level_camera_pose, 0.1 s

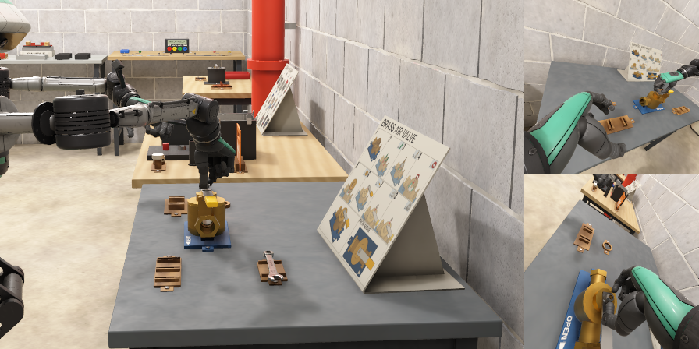R -116 427 1878, 1 100 0, 23 0 97, 9, tips 17 30 107, 18 65 107, 6 44 74, -10 41 66, -22 39 60. L -297 361 2244, 0 59 -80, -100 -1 -1, 67, tips 15 -6 124, 23 -87 125, 6 -88 125, -10 -41 66, -21 -39 59. Base. Camera 534, 0 20 98, 100 0 0
R471607719501600500523500597009t500500500i500500500m500500500r500500500l500500500 L426590811500559420400499499067t500500500i500500500m500500500r500500500l500500500 B500500500

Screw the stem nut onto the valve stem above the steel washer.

Rr500500499 Lr500500499l500500499
